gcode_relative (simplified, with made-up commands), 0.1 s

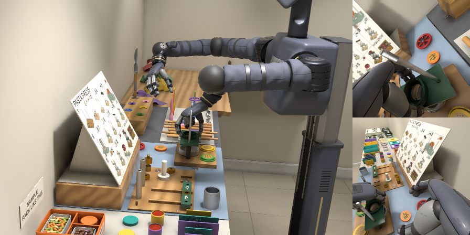R 504 -229 1032, -40 47 -79, 76 65 0, 74, tips 15 4 125, 23 92 125, 6 93 125, -9 40 66, -21 39 59. L 409 -77 902, 1 13 -99, -100 5 0, 60, tips 16 -8 124, 24 -82 125, 6 -82 125, -10 -43 56, -22 -42 51. Base. Camera 717 1595 1521, -14 -94 -31, -99 13 6

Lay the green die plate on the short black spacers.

T1 G91 G1 X1.0 Y6.9 Z-12.6 A-2.5 B-2.2 C1.4 S65.0
T1 M100 (thumb) 0.1 5.2 -0.1
T1 M100 (index) 0.0 -2.6 0.0
T1 M100 (middle) 0.0 -2.3 0.0
T2 G91 G1 X0.3 Y0.0 Z8.4 A0.0 B0.0 C0.0 S64.9
T2 M100 (thumb) 0.0 1.4 0.0
T2 M100 (index) -0.4 -1.9 0.0
T2 M100 (middle) 0.1 -2.0 0.0
